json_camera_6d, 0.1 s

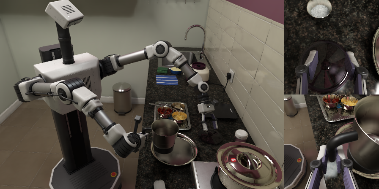R 7 194 983, 33 1 94, 94 13 -33, 14. L 370 178 1133, 18 97 -15, -95 14 -27, 50. Camera 801, 0 -86 -50
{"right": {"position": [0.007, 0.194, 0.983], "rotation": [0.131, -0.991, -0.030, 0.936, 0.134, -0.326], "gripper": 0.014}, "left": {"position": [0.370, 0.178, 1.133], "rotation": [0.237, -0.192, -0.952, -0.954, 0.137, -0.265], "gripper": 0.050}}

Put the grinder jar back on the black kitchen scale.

{"right": {"position": [0.007, 0.193, 0.983], "rotation": [0.122, -0.992, -0.031, 0.935, 0.125, -0.331], "gripper": 0.000}, "left": {"position": [0.341, 0.159, 1.098], "rotation": [0.252, -0.201, -0.947, -0.956, 0.102, -0.276], "gripper": 0.048}}
